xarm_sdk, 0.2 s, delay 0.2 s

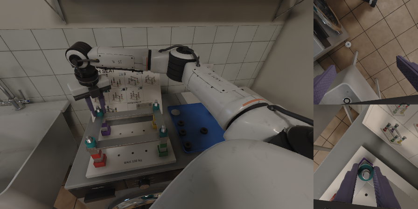R 609 -180 165, 21 -2 -98, -10 -100 0, 31. L 400 240 286, 0 0 -100, -48 88 0, 128. Base. Head -46 37. Camera 131 -62 520, 56 -57 -60, -72 -70 0
right.set_servo_cartesian([608.5, -180.4, 164.5, -179.8, -12.1, -5.7])
right.set_gripper_position(205)
left.set_servo_cartesian([400.3, 239.6, 286.3, -179.9, -0.1, -151.2])
left.set_gripper_position(850)
base.move(0.0, 0.0, 0.0)
head.move(-45.8, 37.1)

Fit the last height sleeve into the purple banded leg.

right.set_servo_cartesian([608.6, -180.3, 163.4, -179.7, -12.2, -5.7])
right.set_gripper_position(298)
left.set_servo_cartesian([400.4, 239.7, 285.4, -179.9, -0.1, -151.2])
